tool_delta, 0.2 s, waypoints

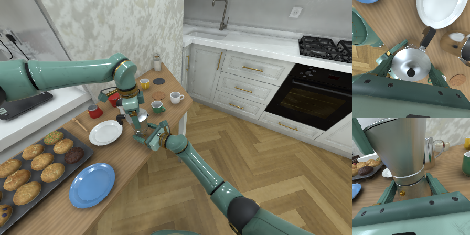R -164 490 379, -87 13 47, 48 -1 88, 76. L -164 396 379, 1 100 -1, -23 1 97, 87. Base. Camera 529, 0 72 69, 100 0 0

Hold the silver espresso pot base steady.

R499500500500500500490 L501500503499501553490 B500500500
